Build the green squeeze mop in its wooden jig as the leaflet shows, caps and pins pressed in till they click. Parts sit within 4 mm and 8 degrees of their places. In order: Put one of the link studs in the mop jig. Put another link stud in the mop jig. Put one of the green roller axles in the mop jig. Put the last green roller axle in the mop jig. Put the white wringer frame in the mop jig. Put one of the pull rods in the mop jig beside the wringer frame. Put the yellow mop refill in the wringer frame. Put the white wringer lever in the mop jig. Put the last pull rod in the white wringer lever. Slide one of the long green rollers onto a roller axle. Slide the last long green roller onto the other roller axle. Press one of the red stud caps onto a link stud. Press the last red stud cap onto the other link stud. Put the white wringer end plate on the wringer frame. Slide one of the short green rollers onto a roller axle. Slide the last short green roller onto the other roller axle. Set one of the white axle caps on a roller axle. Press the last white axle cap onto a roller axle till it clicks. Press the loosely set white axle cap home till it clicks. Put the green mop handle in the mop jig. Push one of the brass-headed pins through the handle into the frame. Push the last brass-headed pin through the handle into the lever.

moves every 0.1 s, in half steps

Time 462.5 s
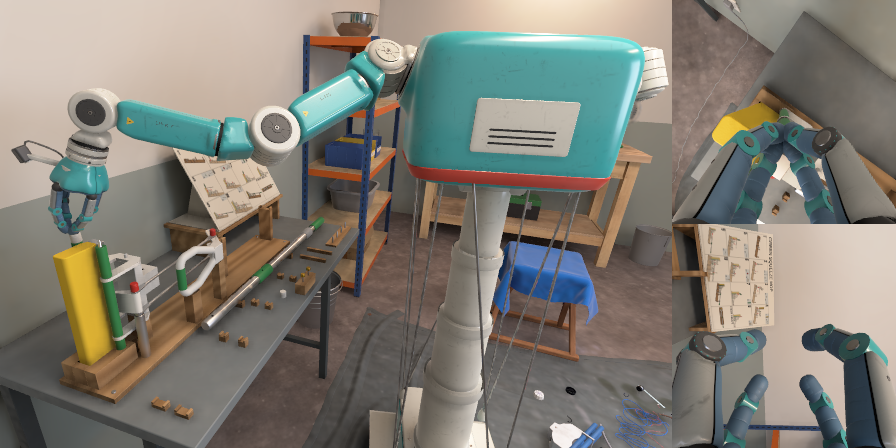C522 R571538550401502512507429570042t500472623i528500623m500528623r472500623e693516545 L385572407468594489415477548002t500507624i506500625m500492624r494500624e470533434

L499512496
L501516496
L501520496m500508496
L501524496t500494496r508500496
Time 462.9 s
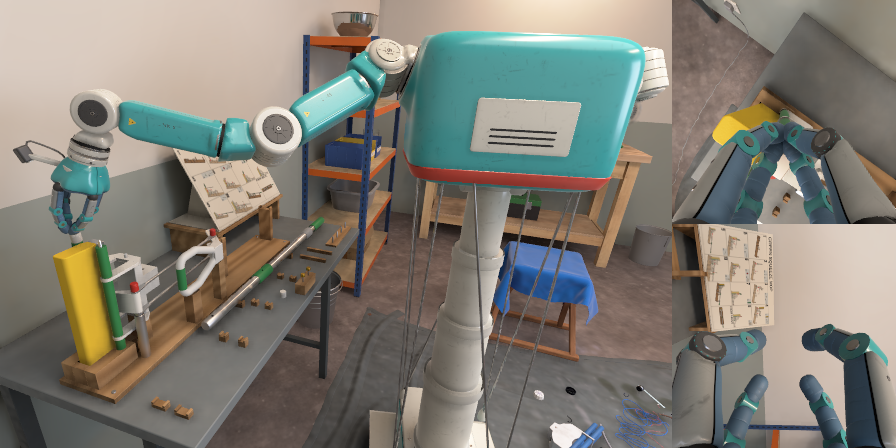C522 R572538550401502512507429570042t500472623i528500623m500528623r472500623e693516545 L386572407467594488416476548001t500507625i506500625m500493624r494500624e470534434

L501528494
L501530494i492500495m500507496r507500496
L501532496t500494497
Lm500506497
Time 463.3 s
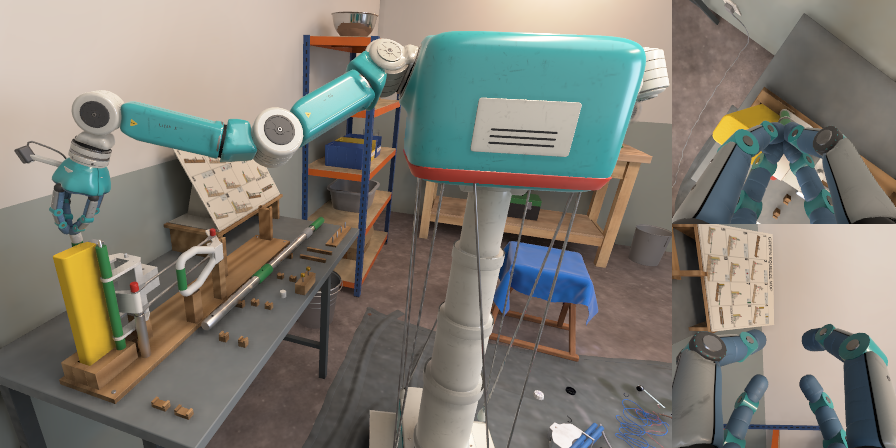C522 R572538550401502512507429570042t500472623i528500623m500528623r472500623e693516545 L386572407466593488416476549001t500508624i506500624m500493623r495500623e471534434

Li492500496r506500497
Lt500495497
Lm500505497
L499532494i492500496r505500498
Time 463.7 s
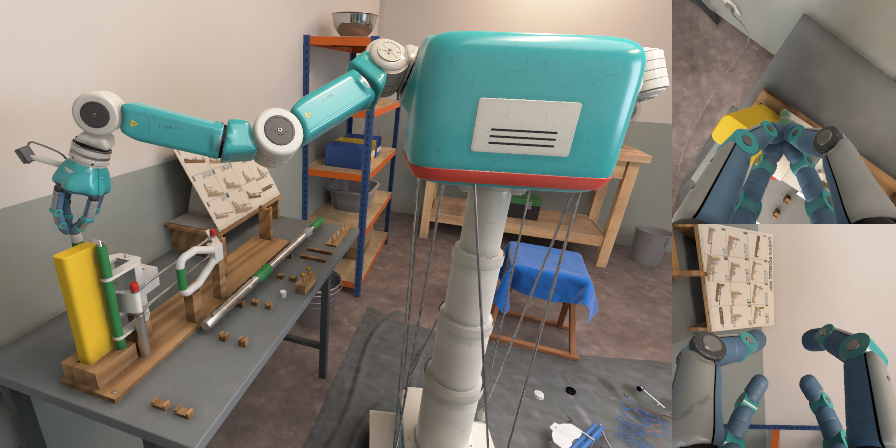C522 R572538550401502512507429570042t500472623i528500623m500528623r472500623e693516545 L386572407466593488416476549001t500508624i507500624m500493623r495500623e471535434

L499534494
L499536496i493500496m500504498r504500498
L498540498t500495497
Lm500503499r503500498
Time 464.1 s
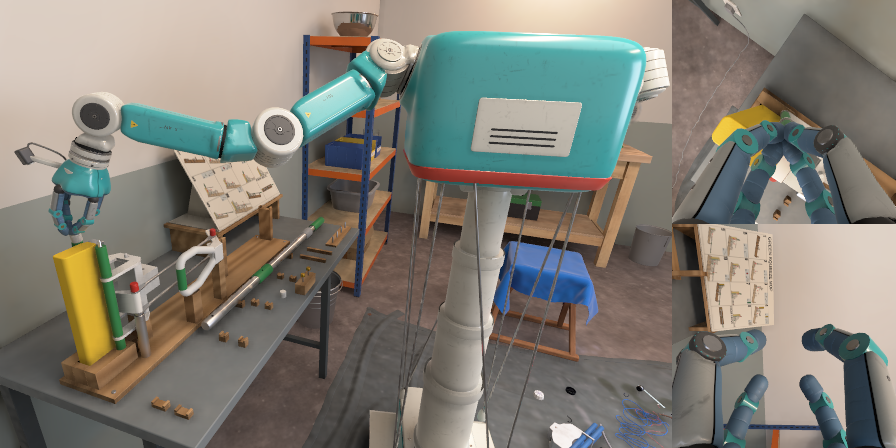C522 R572538550401502512507429570042t500472623i528500623m500528623r472500623e693516545 L386573407466593488416476549001t500508624i507500624m500494621r496500621e470534434

L501540496
Lt500496497m500502499r502500499
Lm500502500
hold
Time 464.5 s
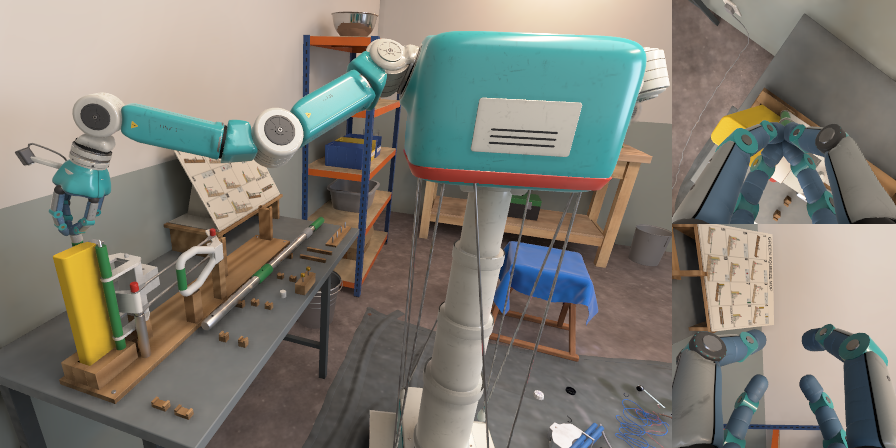C522 R572538550401502512507429570042t500472623i528500623m500528623r472500623e693516545 L386573407466593488416476549001t500508623i507500624m500493620r495500620e471535434

Lt500496498m500501500
L499540496r502500500
L499544496
L499546496
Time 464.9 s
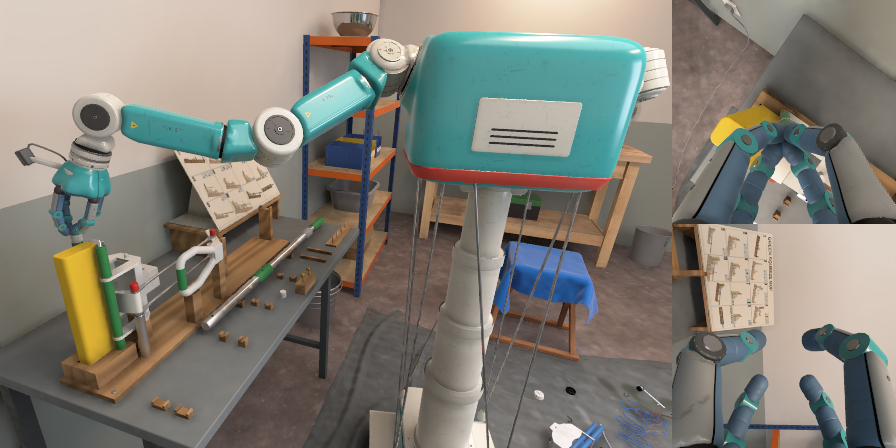C522 R572538550401502512507429570042t500472623i528500623m500528623r472500623e693516545 L386573407466593488416476549002t500508623i506500624m500493619r496500620e470535434

L501550496m500501501
L501552496t500496498
L501554496
hold
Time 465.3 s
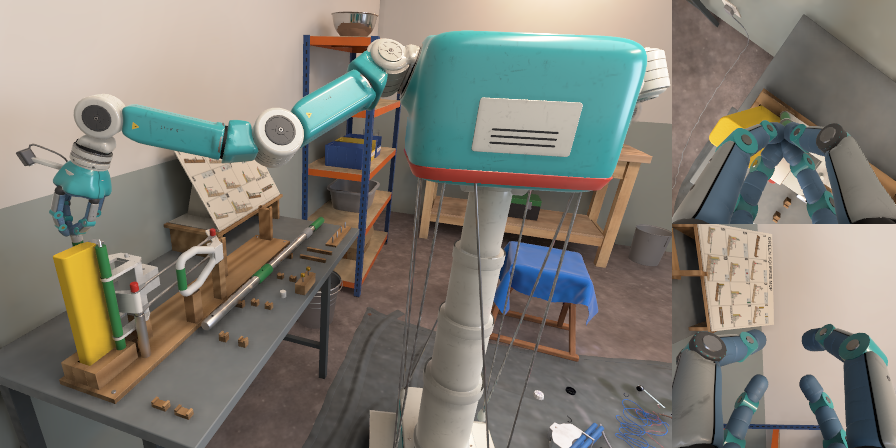C522 R573538550401502512507429570042t500472623i528500623m500528623r472500623e693516545 L386574407465593488416475549002t500508623i507500624m500493619r496500619e470535434

Lt500497498
hold
hold
hold
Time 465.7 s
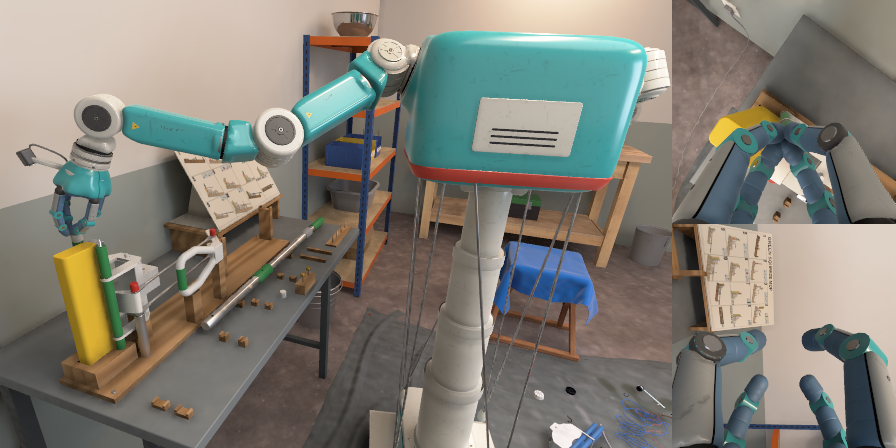C522 R573538550401502512507429570042t500472623i528500623m500528623r472500623e693516545 L386574407465593488416475549002t500509623i507500624m500493619r497500619e470535434

hold
hold
hold
hold
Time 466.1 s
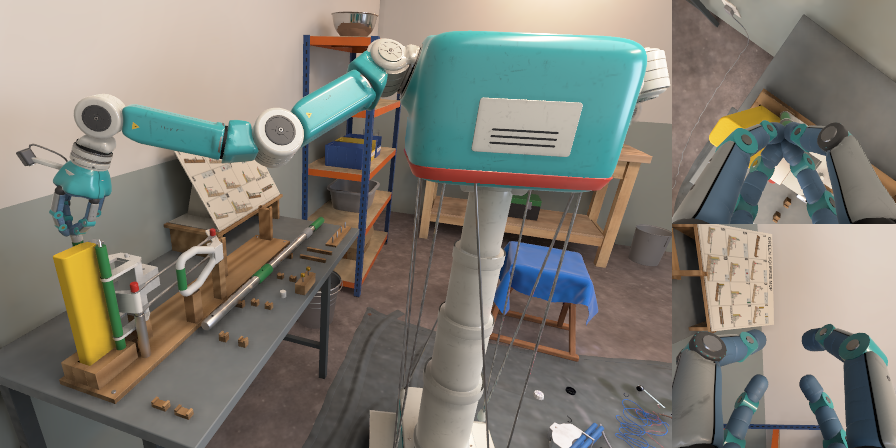C522 R573538550401502512507429570042t500472623i528500623m500528623r472500623e693516545 L386574407465593488416475549002t500509623i507500624m500493619r497500619e470535434

hold
Lt500497498
hold
hold
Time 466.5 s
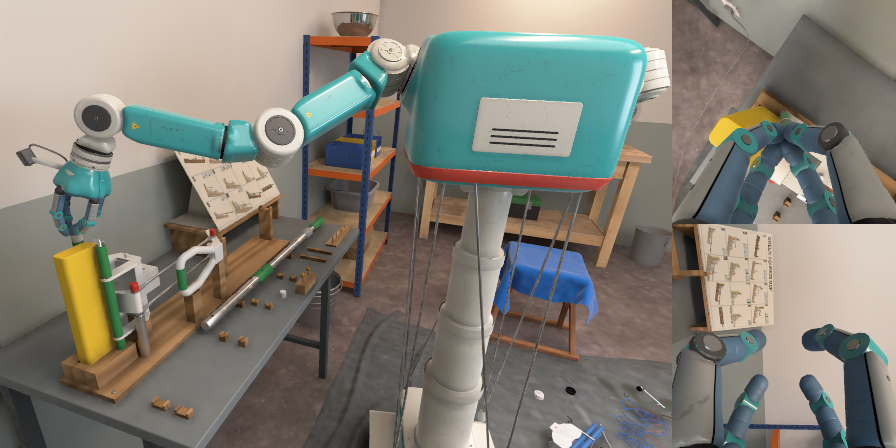C522 R573538550401502512507429570042t500472623i528500623m500528623r472500623e693516545 L386574407465593488416475549002t500509623i507500624m500493619r497500619e470535434

hold
hold
hold
hold
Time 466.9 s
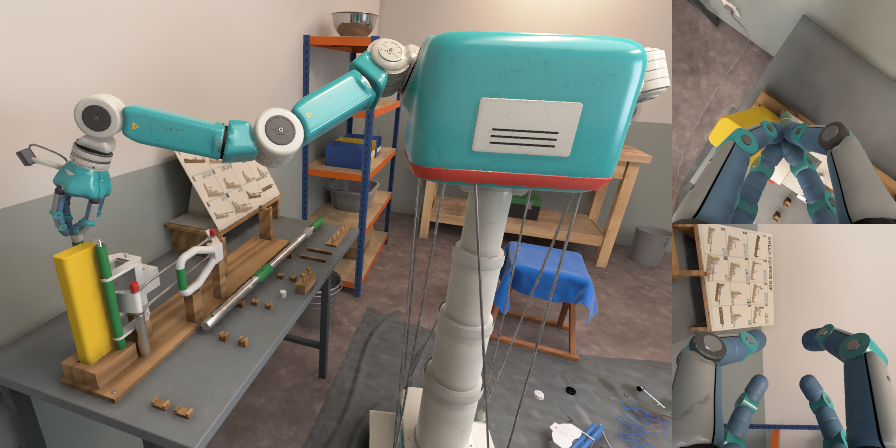C522 R573538550401502512507429570042t500472623i528500623m500528623r472500623e693516545 L386574407465593488416475549002t500509622i506500624m500493619r497500619e470535434

hold
hold
hold
Li493500496
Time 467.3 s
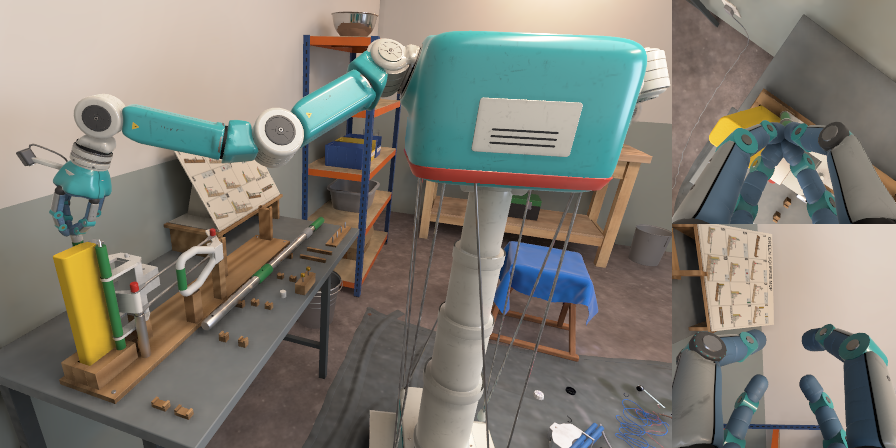C522 R573538550401502512507429570042t500472623i528500623m500528623r472500623e693516545 L386574407465593488416475549002t500509622i506500624m500493619r497500619e470535434

Lt500497498
hold
Lt500498499
hold
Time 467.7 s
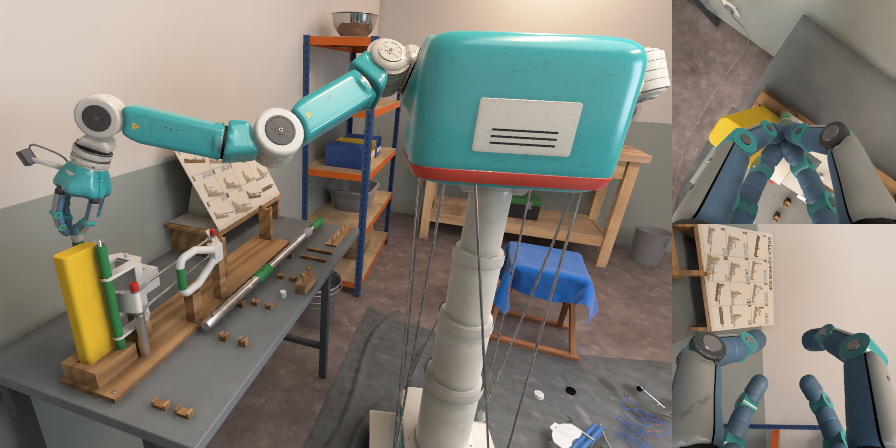C522 R573538550401502512507429570042t500472623i528500623m500528623r472500623e693516545 L386574407465593488416475549002t500509622i507500624m500493619r497500619e470535434

hold
L499558496
L499560496
L501562496
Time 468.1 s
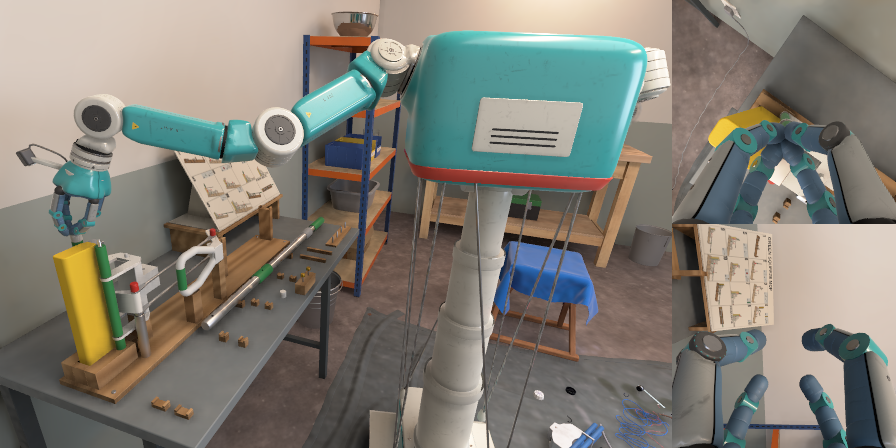C522 R573538550401502512507429570042t500472623i528500623m500528623r472500623e693516545 L385574407465593488417475549003t500509623i507500624m500493619r497500619e470535434

hold
hold
L501562494
L501564494
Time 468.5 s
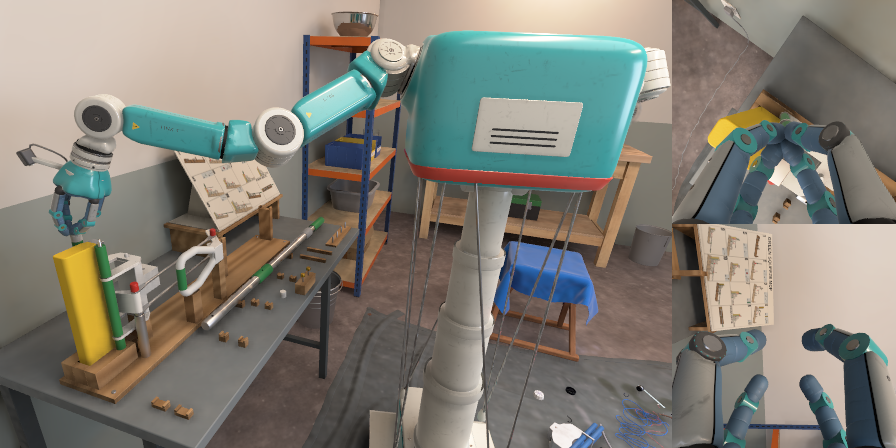C522 R573538550401502512507429570042t500472623i528500623m500528623r472500623e693516545 L385574407465593488417475549003t500509623i506500624m500493618r497500619e470535434

hold
Li492500496
hold
hold
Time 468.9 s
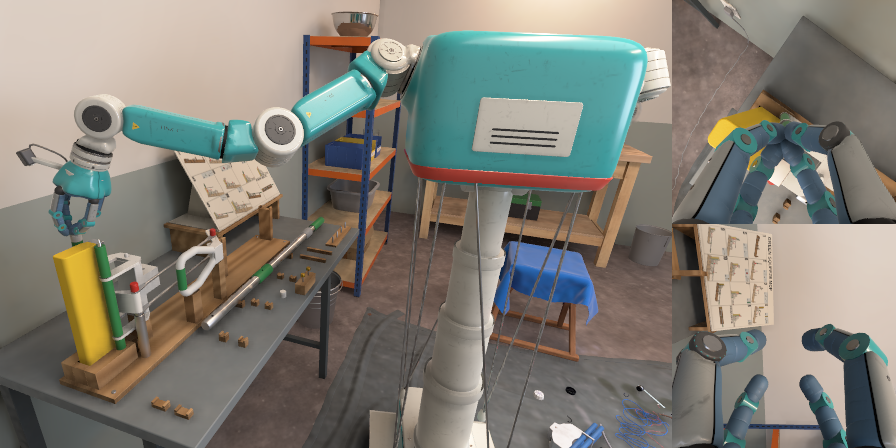C522 R573538550401502512507429570042t500472623i528500623m500528623r472500623e693516545 L385574407465593488417475549003t500509623i506500624m500493618r497500619e470535434

hold
hold
hold
hold
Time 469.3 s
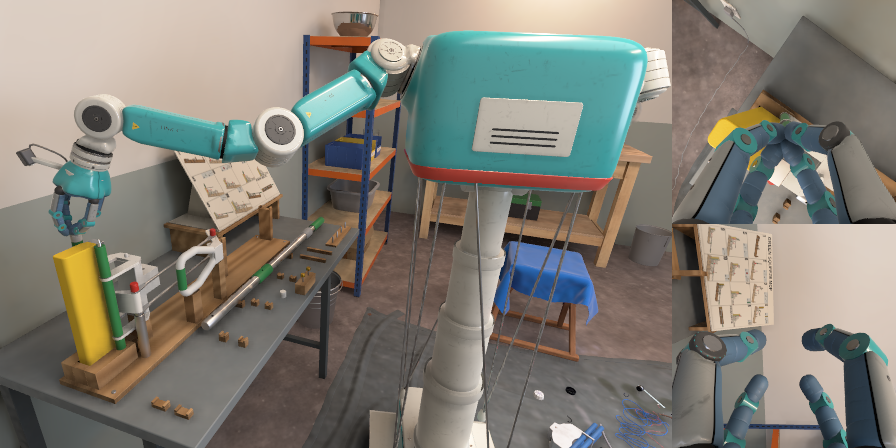C522 R573538550401502512507429570042t500472623i528500623m500528623r472500623e693516545 L385574407465593488417475549003t500509623i506500624m500493618r497500619e470535434

L501550494
L501538494
L499524494
L499512496
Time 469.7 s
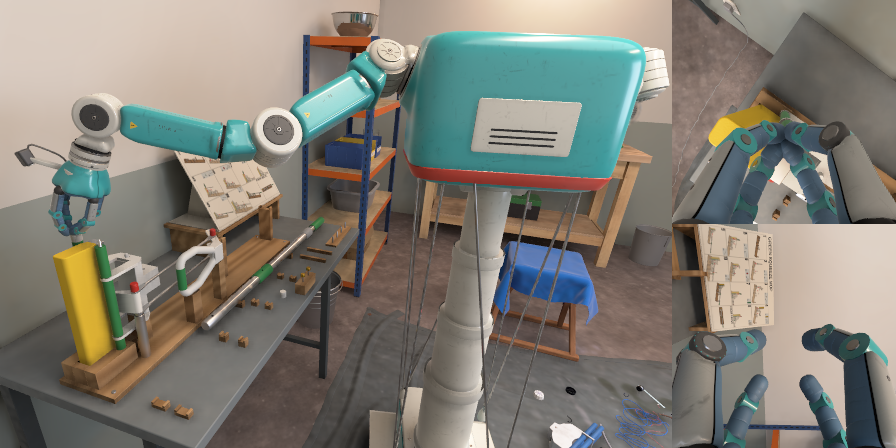C522 R572538550401502512507429570042t500472623i528500623m500528623r472500623e693516545 L386573407467594488416476549003t500509623i506500624m500493619r496500620e470534434

L497498495
L497488495
L496484497t500502500i498500499m500494502r496500502
L496484497m500496501r497500501
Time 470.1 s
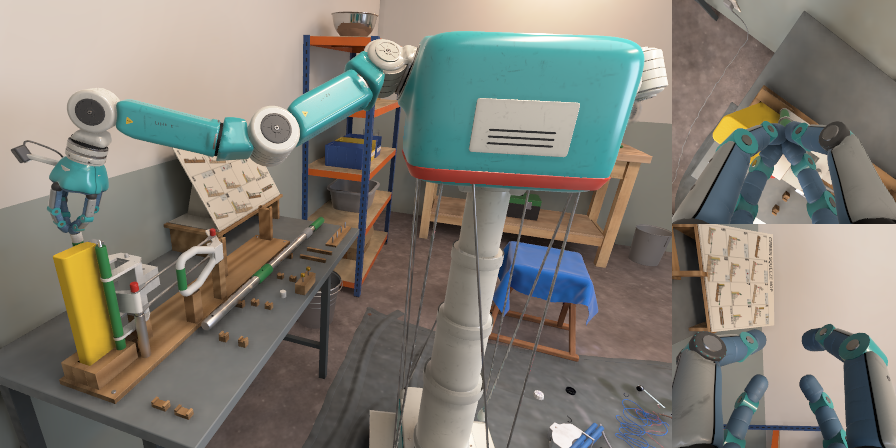C522 R571538550401502512507429570042t500472623i528500623m500528623r472500623e693515545 L385571407468594489415477548006t500510623i506500623m500490622r494500622e470533433

L498486498r498500501
L496488497m500498501r500500501
L497492495i498500500m500500501
Lt500504500i499500500r497500500
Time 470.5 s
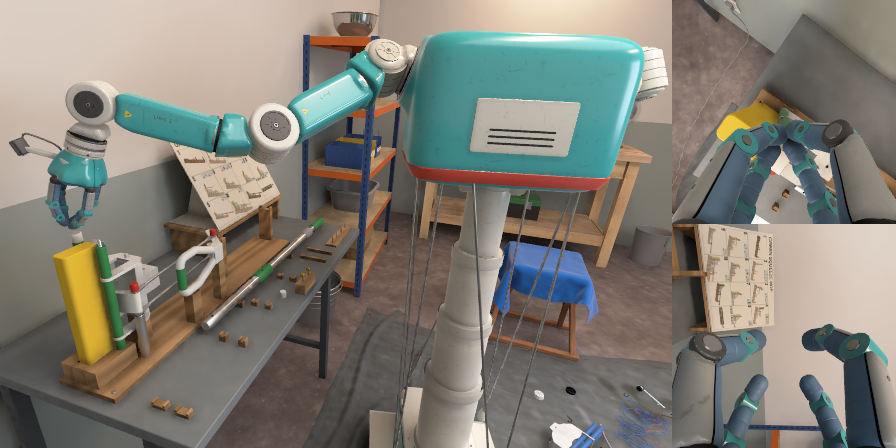C522 R571538550401502512507429570042t500472623i528500623m500528623r472500623e693515545 L385569407468594489415477548011t500512623i505500623m500487623r492500623e470532433

Lt500503500i501500500m500502500r498500500
Li501500500m500504500
Li503500500m500502500r497500500
Lt500508501i516500500m500490500r488500500
